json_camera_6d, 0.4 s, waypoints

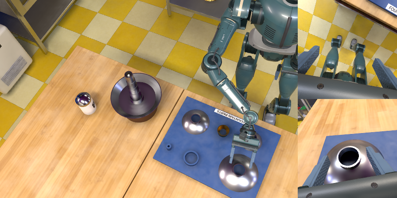R 409 285 1442, -19 98 9, -94 -21 26, 75. L 622 -86 1419, 14 46 88, -94 -21 26, 110. Base. Camera 1539, -14 -46 -88
{"right": {"position": [0.409, 0.285, 1.442], "rotation": [-0.271, 0.038, -0.962, -0.944, -0.206, 0.257], "gripper": 0.075}, "left": {"position": [0.622, -0.086, 1.419], "rotation": [-0.300, 0.864, -0.404, -0.944, -0.209, 0.255], "gripper": 0.110}, "base": [0.000, 0.000, 0.000]}

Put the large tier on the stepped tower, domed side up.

{"right": {"position": [0.407, 0.318, 1.459], "rotation": [-0.267, 0.032, -0.963, -0.943, -0.217, 0.254], "gripper": 0.068}, "left": {"position": [0.622, -0.086, 1.419], "rotation": [-0.301, 0.864, -0.404, -0.944, -0.209, 0.255], "gripper": 0.110}, "base": [0.000, 0.000, 0.000]}
